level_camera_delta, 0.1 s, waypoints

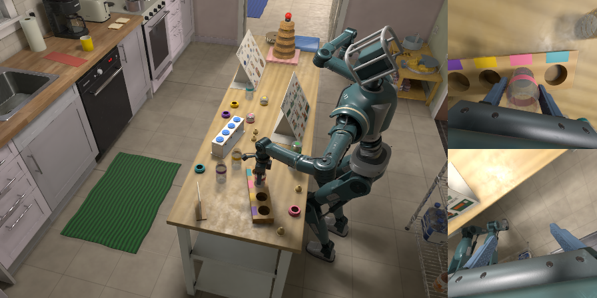R 740 1044 1927, 0 100 0, 56 0 83, 110. L 176 1212 1130, -1 100 0, 26 0 97, 62. Base. Camera 1297, 0 67 74, 100 0 0

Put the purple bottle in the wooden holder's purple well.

L496443502500500500500 B500500500
